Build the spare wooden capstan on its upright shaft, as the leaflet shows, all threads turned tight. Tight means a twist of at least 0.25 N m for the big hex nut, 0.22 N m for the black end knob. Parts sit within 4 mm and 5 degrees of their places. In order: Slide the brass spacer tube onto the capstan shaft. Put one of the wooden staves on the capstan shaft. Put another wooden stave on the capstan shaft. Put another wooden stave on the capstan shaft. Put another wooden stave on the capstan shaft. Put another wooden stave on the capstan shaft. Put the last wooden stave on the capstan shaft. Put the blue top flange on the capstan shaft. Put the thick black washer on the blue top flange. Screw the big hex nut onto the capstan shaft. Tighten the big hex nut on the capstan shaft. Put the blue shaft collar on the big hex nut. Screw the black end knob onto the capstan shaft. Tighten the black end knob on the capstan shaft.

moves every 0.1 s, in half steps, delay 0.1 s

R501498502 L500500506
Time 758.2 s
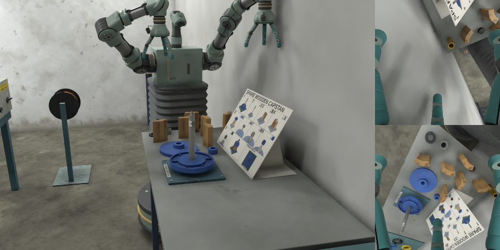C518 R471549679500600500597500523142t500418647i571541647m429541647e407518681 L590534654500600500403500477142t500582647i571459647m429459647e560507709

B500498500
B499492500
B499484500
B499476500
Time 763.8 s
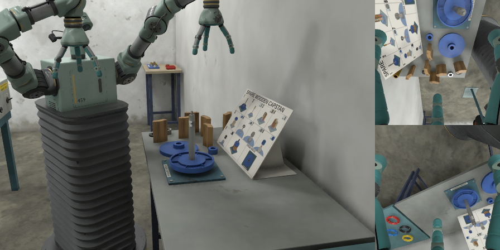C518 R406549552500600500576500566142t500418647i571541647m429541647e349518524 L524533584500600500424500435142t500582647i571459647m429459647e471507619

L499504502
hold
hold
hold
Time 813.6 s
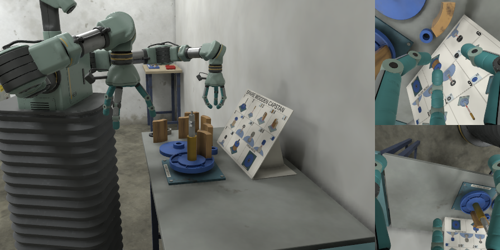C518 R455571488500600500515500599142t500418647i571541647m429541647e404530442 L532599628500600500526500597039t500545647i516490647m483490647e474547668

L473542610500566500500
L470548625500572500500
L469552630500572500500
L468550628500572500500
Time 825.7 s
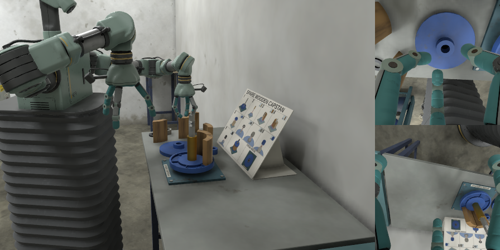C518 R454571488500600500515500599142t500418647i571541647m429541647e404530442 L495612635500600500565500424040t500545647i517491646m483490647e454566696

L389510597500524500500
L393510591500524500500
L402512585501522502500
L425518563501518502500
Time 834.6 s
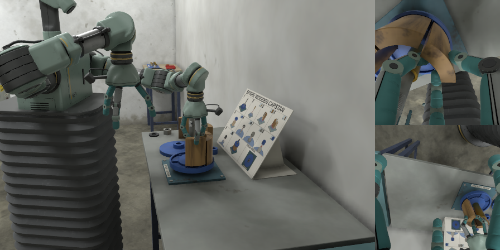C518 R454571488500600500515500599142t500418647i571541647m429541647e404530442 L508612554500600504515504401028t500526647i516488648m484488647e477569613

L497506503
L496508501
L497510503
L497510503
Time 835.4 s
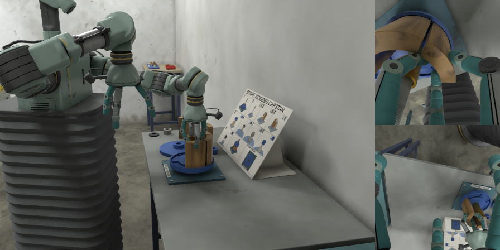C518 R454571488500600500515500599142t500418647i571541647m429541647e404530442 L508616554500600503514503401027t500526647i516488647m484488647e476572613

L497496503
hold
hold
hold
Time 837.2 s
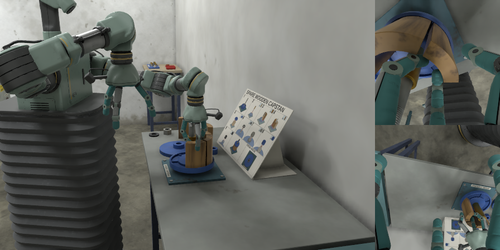C518 R454571488500600500515500599142t500418647i571541647m429541647e404530442 L508616554500600504514504401040t500546646i515486647m484490646e476572613

hold
L497496505
L496496507i501502500
L495490512
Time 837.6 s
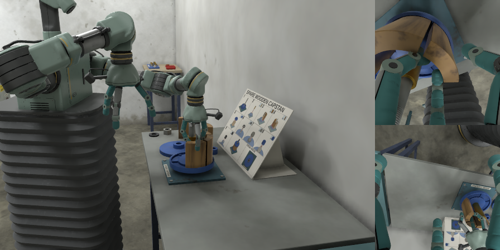C518 R454571488500600500515500599142t500418647i571541647m429541647e404530442 L508616554500600504514504401040t500546646i516490647m484490646e476572613

L497470511500498500500i500501500
L503450510500492500500
L531442512499476498500i500499500
L562448520499460498500i500499500
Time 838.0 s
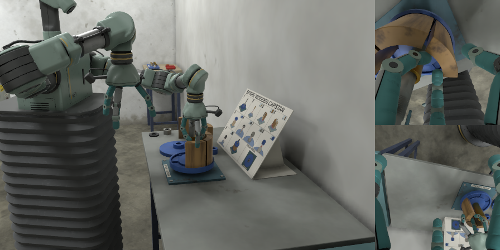C518 R455571488500600500515500599142t500418647i571541647m429541647e404530442 L508611555500600504517504402040t500546646i517491647m484490646e477567615

L589466526498448499500t500499500
L600482529498444499500
L596498543499440498500
L586504559499436496500
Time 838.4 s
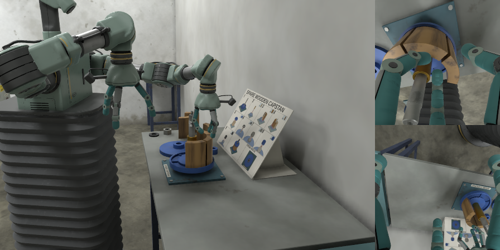C518 R455571488500600500515500599142t500418647i571541647m429541647e404530442 L524606559499600503546503412039t500545646i517490647m484490646e477559608

L564510586499434496500
L543512612499432496500
L519514636499432496500
L497514649499432496500
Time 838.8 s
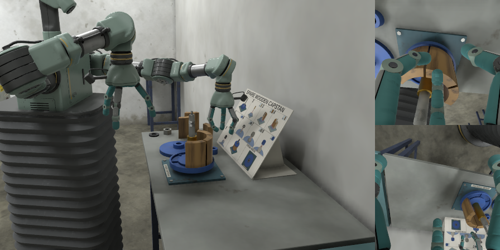C518 R454571488500600500515500599142t500418647i571541647m429541647e404530443 L536608574499600502578502437039t500545646i517490647m484490646e479560617

L479514652499432498500
L467514651498430499500
L460514649498430501500
L456514650498432501500
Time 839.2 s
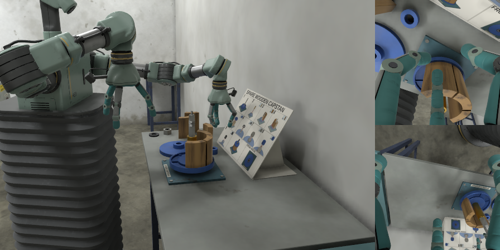C518 R455571488500600500515500599142t500418647i571541647m429541647e404530442 L533611601501600501597499475039t500545646i517490647m484490646e478567648

L456514644498432501500
L459516639498434501500
L468520613498440501500
L477526579501450502500
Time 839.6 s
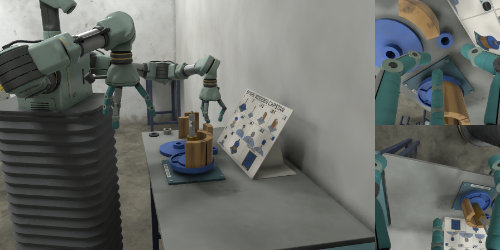C518 R454571488500600500515500599142t500418647i571541647m429541647e404530442 L526614626501600500599499516039t500545646i517490647m484490646e470568672

L488524543501466502500
L493514519
hold
hold
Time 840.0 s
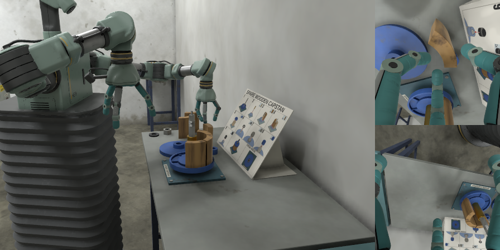C518 R455571488500600500515500599142t500418647i571541647m429541647e404530442 L524618634500600500594500535039t500545646i517490647m484490646e468569676

hold
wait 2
L498498499
L499498496
hold
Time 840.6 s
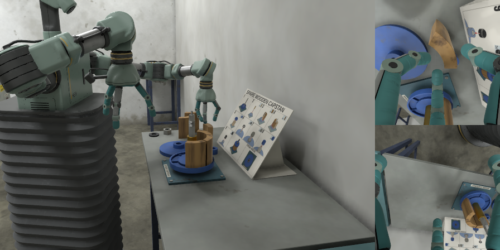C518 R454571488500600500515500599142t500418647i571541647m429541647e404530442 L524618634500600500594500535039t500545646i517490647m484490646e468569676

hold
hold
L496498501
L496508501
L497520503
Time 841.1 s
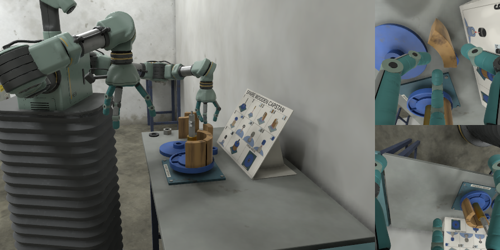C518 R455571488500600500515500599142t500418647i571541647m429541647e404530442 L524618633500600500594500534039t500545646i517490647m484490646e468569676

L497530503
L499532502
L501526502
L502518501
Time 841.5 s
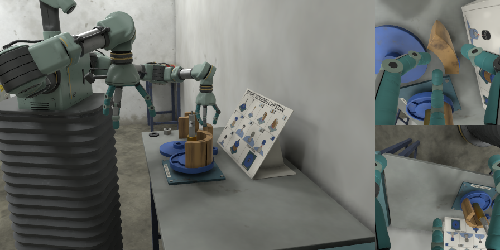C518 R455571488500600500515500599142t500418647i571541647m429541647e404530442 L524623633500600500594500534039t500545646i517490647m484490646e467573675

L502512501
L502506501
L501502502
hold
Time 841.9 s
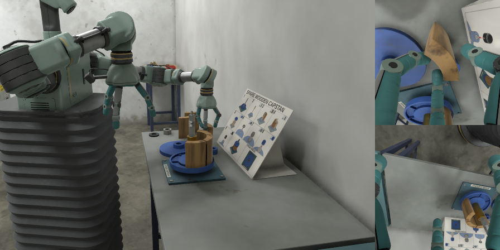C518 R455571488500600500515500599142t500418647i571541647m429541647e404530442 L525626634500600500594500534039t500545646i517490647m484490646e467574675

hold
Lt500489500
Lt500485501
Lt500485500
Lt500488500
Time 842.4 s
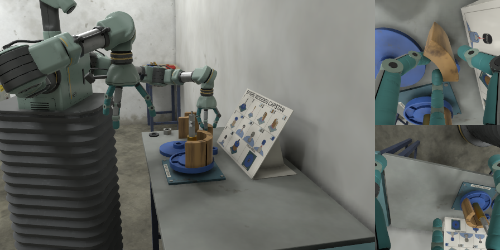C518 R454571488500600500515500599142t500418647i571541647m429541647e404530442 L525626634500600500594500534032t500534647i517490647m484490646e467574675

Lt500491499
Lt500487498i500501500m499501500
Lt500484497i500503500
Lt500482496i500505500m498504500
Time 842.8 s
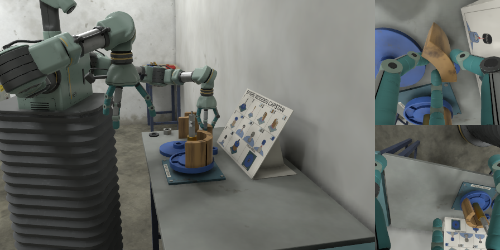C518 R455571488500600500515500599142t500418647i571541647m429541647e404530442 L525626634500600500594500534029t500527648i516488647m484488647e467574675

Lt500482494i500508499m498507500
Lt500483493i500512498m498511499
Lt500484491i500515497m499514498
hold
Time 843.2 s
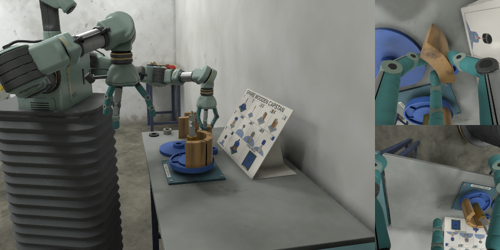C518 R454571488500600500515500599142t500418647i571541647m429541647e404530442 L525626634500600500594500534028t500525648i516487647m483487647e467574675

hold
L498474499499494498500
L494450493499484498500
L485432475498462499500
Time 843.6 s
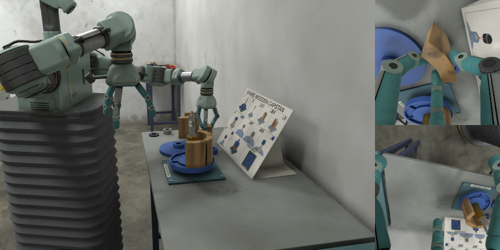C518 R455571488500600500515500599142t500418647i571541647m429541647e404530442 L525623633500600500593500538028t500526647i516489647m483489647e468572675

L472432452498442501500
L458440420498426501500
L447446395500418500500
L438456379498416501500
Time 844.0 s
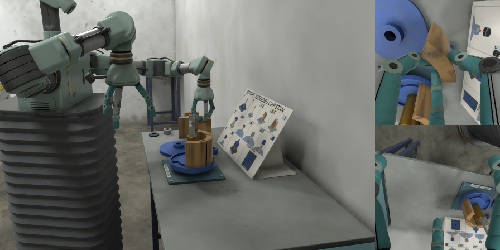C518 R454570488500600500515500599142t500418647i571541647m429541647e404530442 L519612621501600499571500571028t500526647i516489647m483489647e471563673

L432462374499414502500
L432468374499414502500
L435472377499414502500
L446482393498416501500
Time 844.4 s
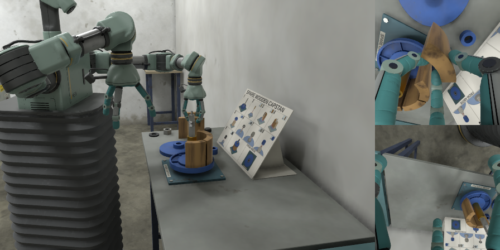C518 R455571488500600500515500599142t500418647i571541647m429541647e404530442 L507607599501600499526501597028t500526647i516489647m483489647e476552663

L460496412498422501500
L478518440498442501500
L491532463498464501500
L497528484
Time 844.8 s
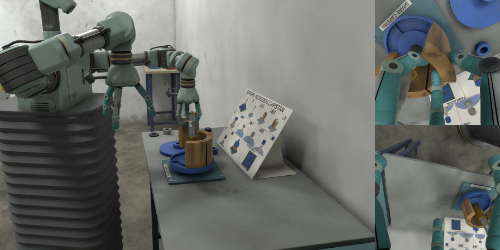C518 R454571488500600500515500599142t500418647i571541647m429541647e404530442 L502609586501600499488501599028t500526647i516489647m483489647e479549653

L499514496
hold
hold
hold
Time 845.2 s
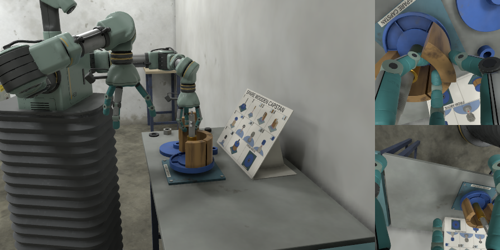C518 R455571488500600500515500599142t500418647i571541647m429541647e404530442 L502611585501600499486502599028t500526647i516489647m483489647e479551652

hold
L500500500498500499500
L499502498496498499500
L499504498
L498504501
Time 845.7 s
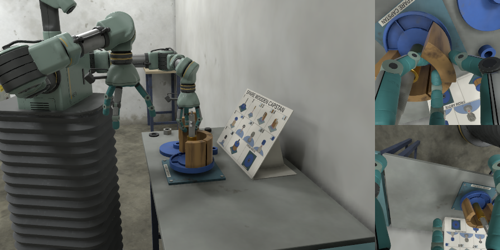C518 R455571488500600500515500599142t500418647i571541647m429541647e404530442 L503612584501600497485503599028t500526647i516489647m483489647e479552653

L498506501499500498500
L498508501
L497510503
L497510503
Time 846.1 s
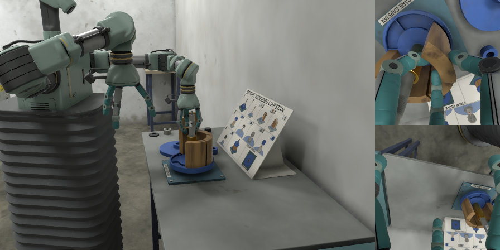C518 R454571488500600500515500599142t500418647i571541647m429541647e404530442 L503613584502600497485504599028t500526647i516489647m483489647e479553653

L497510503
L499510502
L499508502
hold
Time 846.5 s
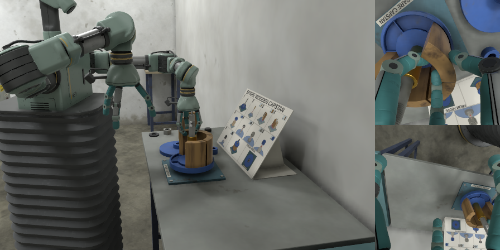C518 R454571488500600500515500599142t500418647i571541647m429541647e404530442 L503616584502600497485503599028t500526647i516489647m483489647e479555653

hold
hold
hold
hold
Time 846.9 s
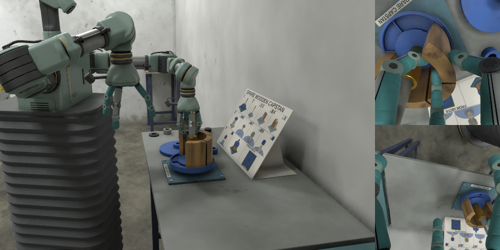C518 R454571488500600500515500599142t500418647i571541647m429541647e404530442 L503616584502600497485503599028t500526647i516489647m483489647e479555653

hold
hold
hold
Lt500501500i501502500m500502500
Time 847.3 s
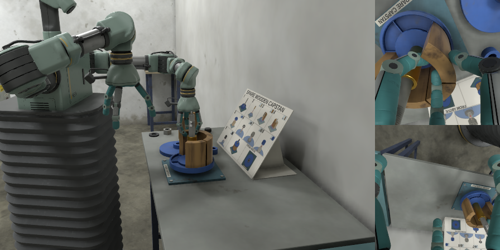C518 R454571488500600500515500599142t500418647i571541647m429541647e404530442 L503616584502600497485503599028t500526647i516489647m483489647e479555653

Lt500515500i501504499m500503499
Lt500514499i502506499m500504498
Lt500512498i502506499m500505498
Lt500515498i501501500m500502499
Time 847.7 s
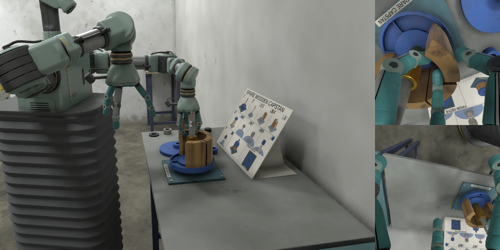C518 R454571488500600500515500599142t500418647i571541647m429541647e404530442 L503616584502600497485503599035t500540646i518494646m484492646e479555653

Lt500508500i499498500m499500500
Lt500504501i499497501m499497502
Lm500497501
Lm500498501
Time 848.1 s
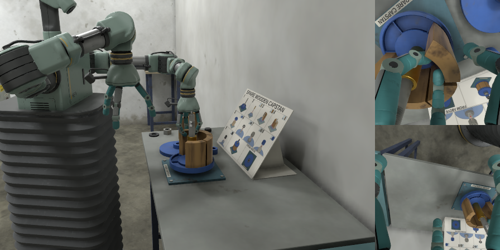C518 R454571488500600500515500599142t500418647i571541647m429541647e404530442 L503616584502600497485503599041t500548647i517491647m483491647e479555653

Lt500499500i500499500
hold
hold
L499496496
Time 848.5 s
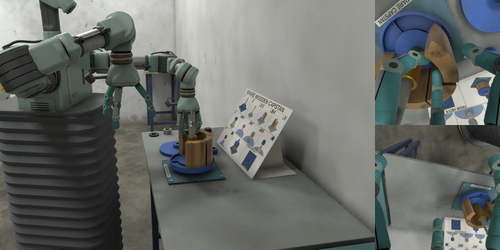C518 R454571488500600500515500599142t500418647i571541647m429541647e404530442 L503616584502600497485503599041t500547647i517490647m483490647e479555653

L500490492
L500472494
L499452504500498500500
L500446529500494500500t500499500
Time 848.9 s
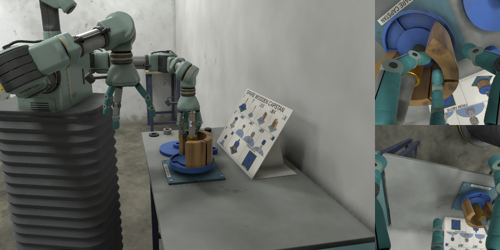C518 R455571488500600500515500599142t500418647i571541647m429541647e404530442 L503613583502600497485503599041t500547647i517490647m483490647e479552652

L500454556500486500500
L502472587501466502500e481486570
L504486607499446502500t500499500e474488583
L505498617499424502500e467490589
